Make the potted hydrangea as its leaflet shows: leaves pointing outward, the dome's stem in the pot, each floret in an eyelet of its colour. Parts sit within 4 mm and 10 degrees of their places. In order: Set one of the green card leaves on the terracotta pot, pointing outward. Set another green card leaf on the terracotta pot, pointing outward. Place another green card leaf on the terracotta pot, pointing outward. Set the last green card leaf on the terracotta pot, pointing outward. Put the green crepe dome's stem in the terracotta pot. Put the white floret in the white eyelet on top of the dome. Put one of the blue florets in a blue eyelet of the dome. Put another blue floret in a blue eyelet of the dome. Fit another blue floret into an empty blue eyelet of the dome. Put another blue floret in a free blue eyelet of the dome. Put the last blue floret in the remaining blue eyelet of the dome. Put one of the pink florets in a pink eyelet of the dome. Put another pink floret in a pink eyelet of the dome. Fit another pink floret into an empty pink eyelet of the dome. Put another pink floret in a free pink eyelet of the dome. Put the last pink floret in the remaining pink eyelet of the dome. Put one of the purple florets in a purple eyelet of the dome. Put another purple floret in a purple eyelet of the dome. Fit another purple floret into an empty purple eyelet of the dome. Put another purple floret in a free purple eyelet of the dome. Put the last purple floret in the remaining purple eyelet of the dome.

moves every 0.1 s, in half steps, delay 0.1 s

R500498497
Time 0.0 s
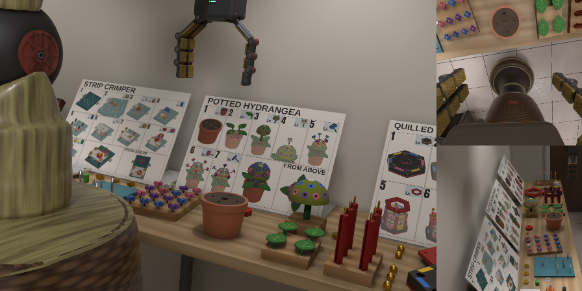C511 R500516499501600500583500444132e449399420

B503503495
B511511482
B520521466
B529530453
B534535445
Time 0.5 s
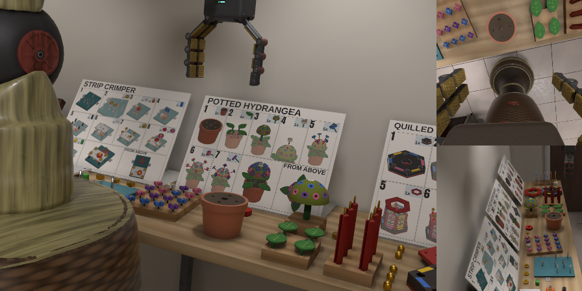C511 R506516502500600501579500438132e450400426

B535535443
B532532448
B526526459
B516517474
B506506489
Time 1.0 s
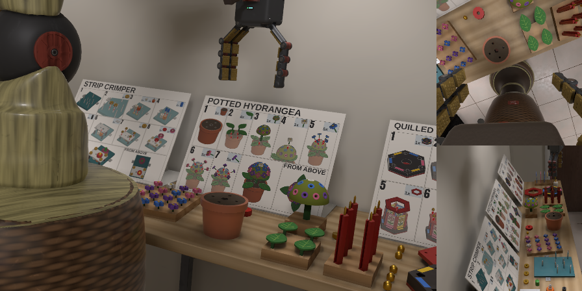C511 R521517511500600500566500425132e451399446

R497494490
hold
hold
hold
hold
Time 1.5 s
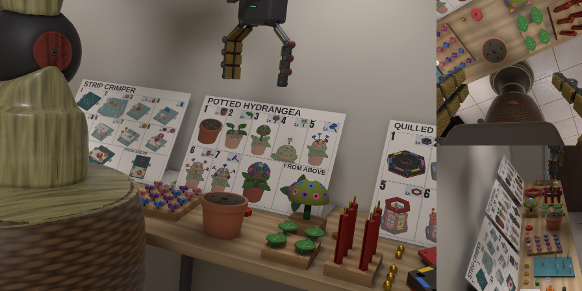C511 R521516510501600500565500424132e452399447

hold
hold
hold
hold
R509516499500496500460
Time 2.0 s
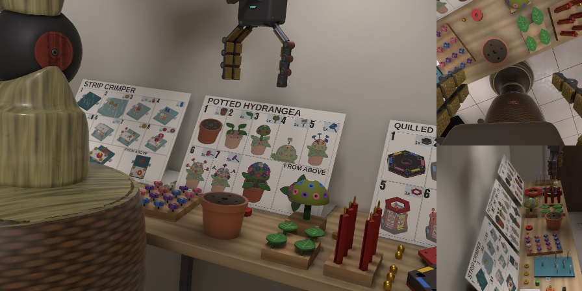C511 R521516510501600500565500424132e452399447

R520536500500492500460
R533562501500488500460
R543582501500484500500
R550596501502482499460
R551602502502480499460
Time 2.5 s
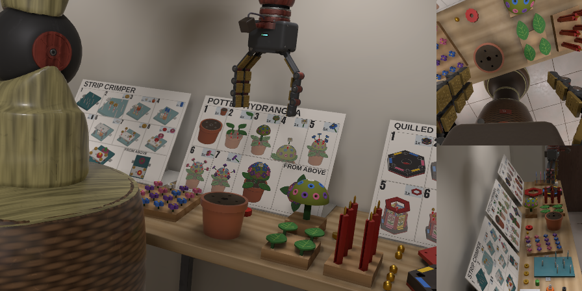C511 R529532511500600499573500432117e461403454

R551604502502480499460
R551604502502480499460
R548606502502480499460
R546606501500480497464
R534604500500480497500
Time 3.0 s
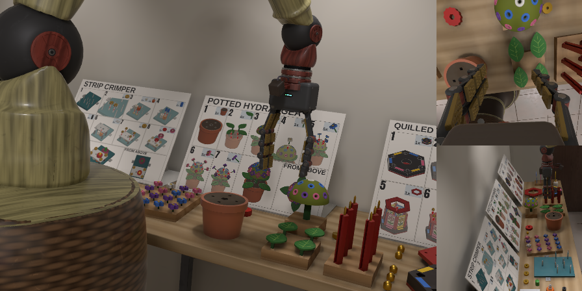C511 R543561513499600499584501446071e482417467

R524598499503480498500
R513576498503486498500
R506550498500490497500
R500522500
hold
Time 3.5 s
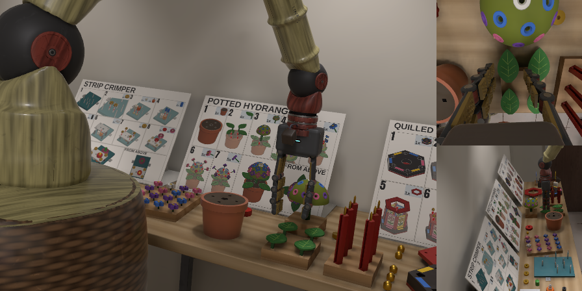C511 R548582513500600499591500458049e495430475

R499496498502500499500
hold
hold
hold
hold
hold
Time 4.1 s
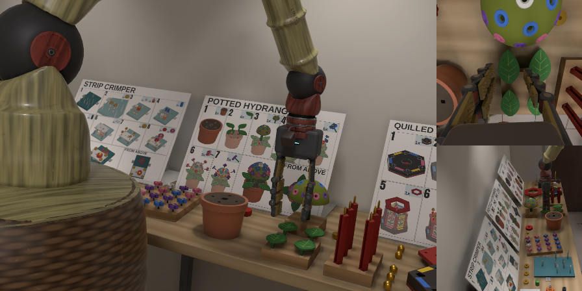C511 R548582513500600500591500458049e495431475

R498494497
hold
hold
hold
R499512498
R499528498
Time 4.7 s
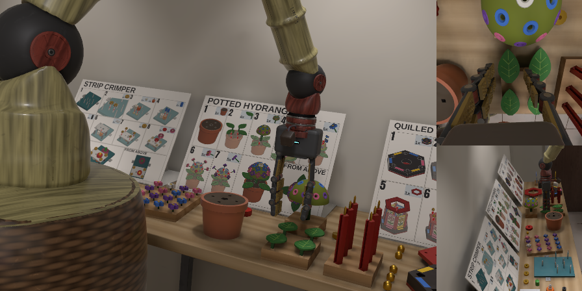C511 R548582513500600500591500458049e495431475

R499534498
R502526499
R499512498
hold
hold
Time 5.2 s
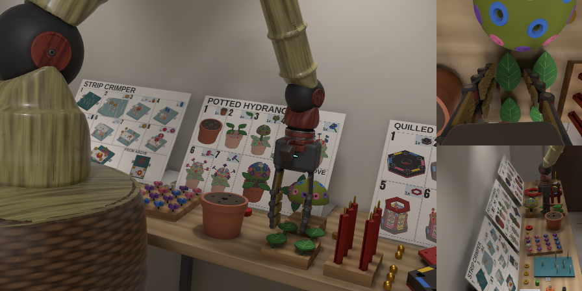C511 R548590513500600500591500458049e498435477

R498498497500500500490
hold
hold
hold
hold
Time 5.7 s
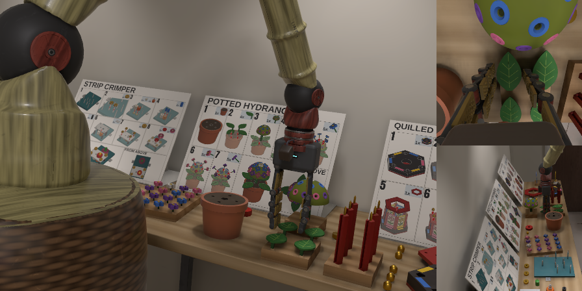C511 R548590513500600500591500458044e498435477

hold
hold
hold
hold
R499498498
hold
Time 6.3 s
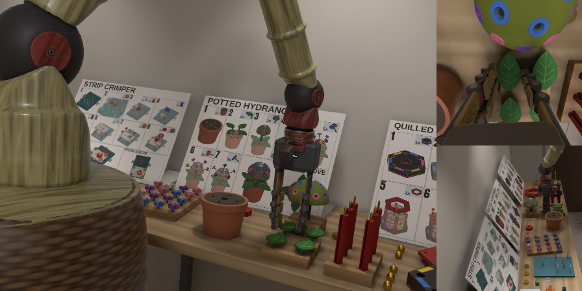C511 R548589513500600500591500458039e498435477

hold
hold
R502482499
R500466500
R497450502
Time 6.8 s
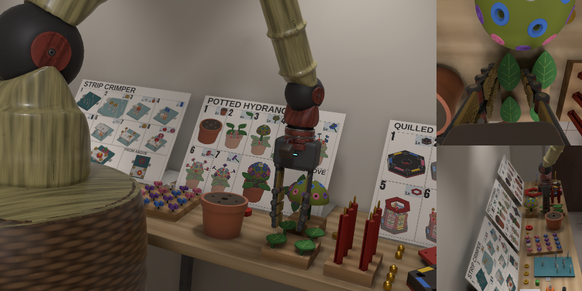C511 R548588513500600500591500458039e497435477

R489444505502500499500
R468436521503502498500
R440434534504502499500
R420440546
R409452552504500499500
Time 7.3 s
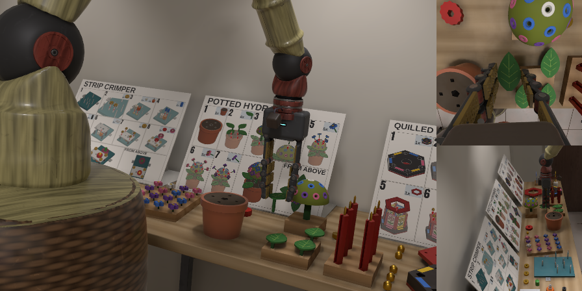C511 R539572519501600502590500457039e487424474

R406468551504502499500
R413482547504502499500
R439502532
R467516516
R488514504
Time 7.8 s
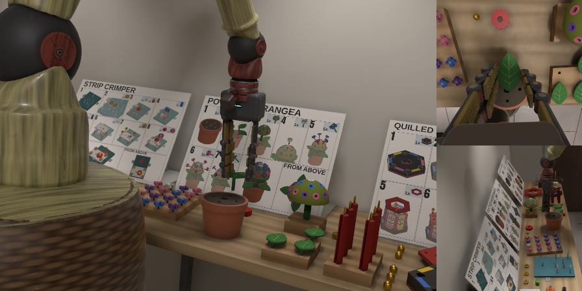C511 R518568531503600505590499456039e473418476

hold
hold
hold
hold
R499498498
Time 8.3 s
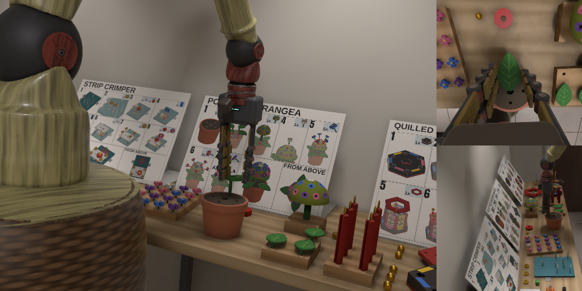C511 R517569531503600505590500456039e473419477

hold
R500500497502500499500
R500502497504498499500
R500504497504498499500
R500506497
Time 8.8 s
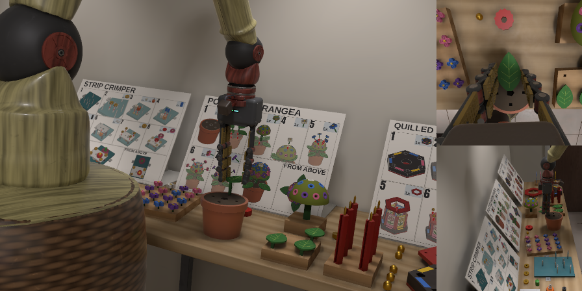C511 R517570532503600507590500457039e473419477

R500506497503500500500
R502506499
R500504497
hold
hold
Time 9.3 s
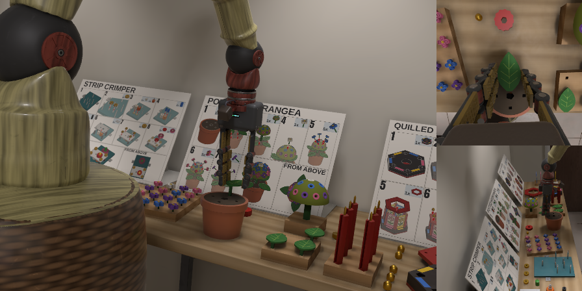C511 R517572532503600508590501457039e474420477

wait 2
R500504497
R500514497
R499518498
R499514498500500500510
R500506497
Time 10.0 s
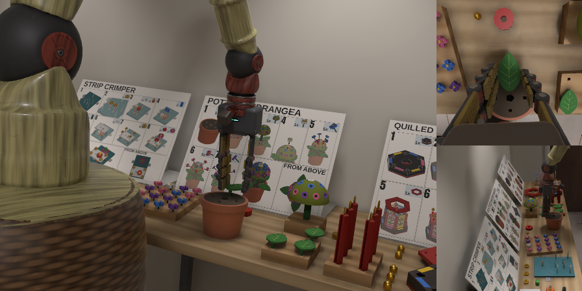C511 R517575532503600508590501457039e475422479

R499502496
hold
hold
hold
hold
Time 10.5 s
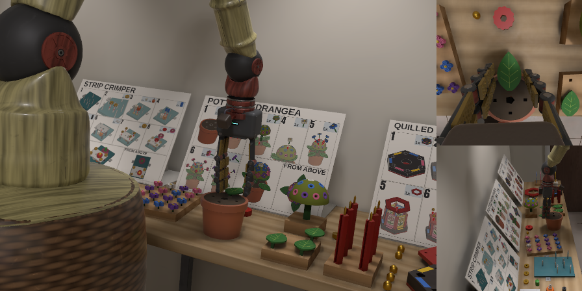C511 R517576531503600508590501457049e476422479

hold
R502482496
R505468489
R520468463497498500500
R534480435496498501500
R546496417497500502500
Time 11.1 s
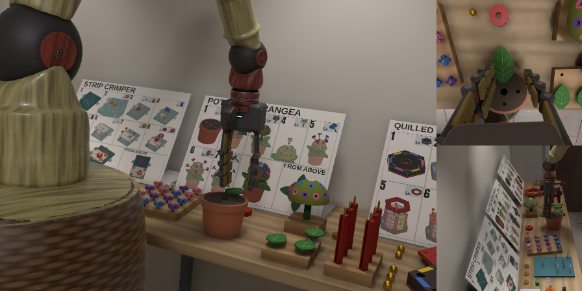C511 R520572526503600507591500458049e475420476

R553506409497500502500
R553512407494500502500
R550518409493500500500
R544528418493500500500
R537534428
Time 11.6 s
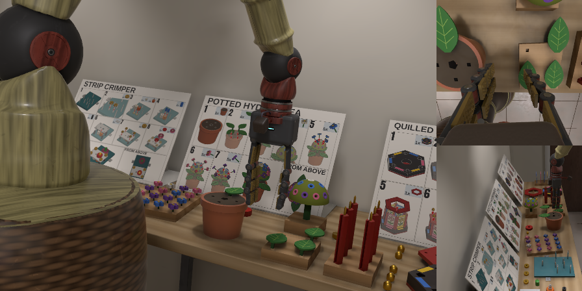C511 R534575503500600503591501458049e483420467

R525536452494500499500
R514530475
R503516490
R499502496
hold
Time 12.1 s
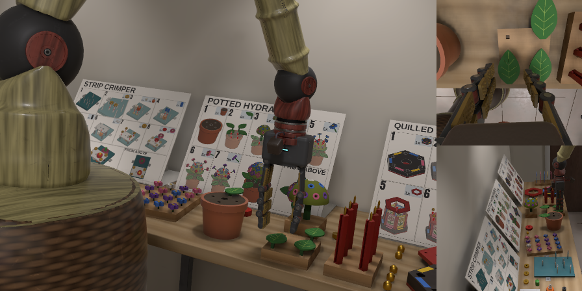C511 R539583494500600500591500458049e491425465

R499498498500500500500
R499498498
hold
R499500498
R497512500
R497526500
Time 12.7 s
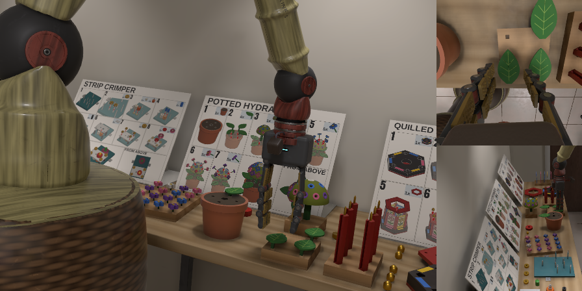C511 R539583494500600500591500458049e491425465

R500530500
R500526500
R500512500
R498502497
hold
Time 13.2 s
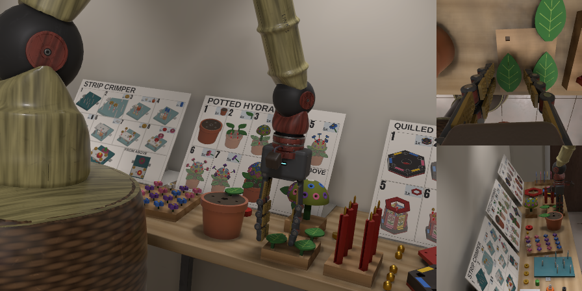C511 R539590495500600500591500458049e495430467

R499496498500500500490
hold
R499498498
hold
hold
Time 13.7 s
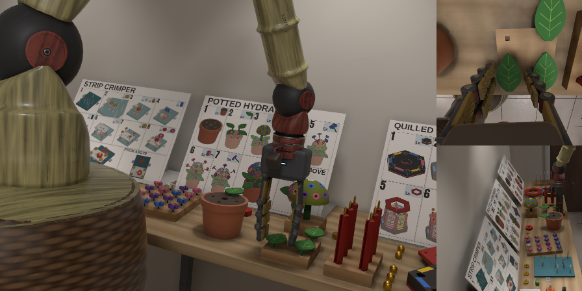C511 R539590494500600500591500458049e495430467

hold
hold
hold
hold
R499498498
